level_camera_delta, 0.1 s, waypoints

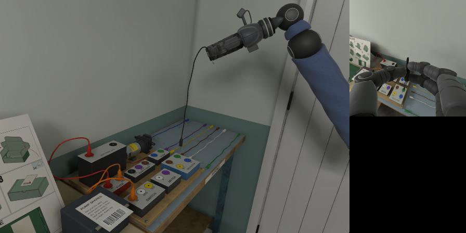R 118 55 819, -85 50 18, 22 4 97, 3, tips 0 -15 158, 15 9 161, -15 13 160. Base. Camera 1304, 3 33 94, 100 -8 0

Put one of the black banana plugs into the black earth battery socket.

R503500474500499500497t500507497i500495497m500494498 B500500500
